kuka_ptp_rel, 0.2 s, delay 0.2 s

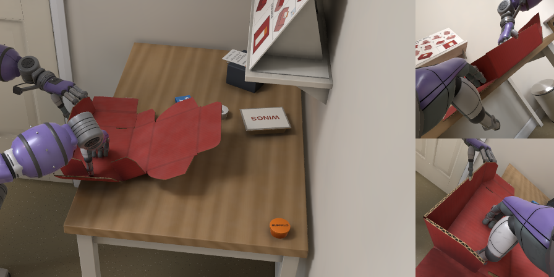R joints 79 30 -53 84 84 -76 -56, 515 -59 797, 1 0 -100, -6 100 0, 60, tips 15 9 124, 21 84 125, 4 84 125, -13 85 122. L joints -3 25 5 120 95 -22 -75, 402 179 774, 60 -33 -73, -63 37 -68, 80, tips 15 1 125, 21 -94 125, 4 -93 125, -12 -95 122. Torso joints 379. Base. Camera 897 -1270 1892, -5 78 -63, 99 9 4

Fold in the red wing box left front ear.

R: PTP_REL {A1 0.03, A2 -0.05, A3 -0.01, A4 -0.11, A5 0.00, A6 -0.01, A7 -0.04}
R: GRIP(60.0)
R: SET_index({index_x 0.2, index_y -2.4, index_z 0.3})
R: SET_middle({middle_x 0.1, middle_y -2.4, middle_z -0.9})
L: PTP_REL {A1 6.62, A2 -2.01, A3 0.12, A4 2.83, A5 -15.87, A6 -13.19, A7 16.27}
L: GRIP(80.6)
L: SET_middle({middle_x 0.3, middle_y -1.1, middle_z 0.1})
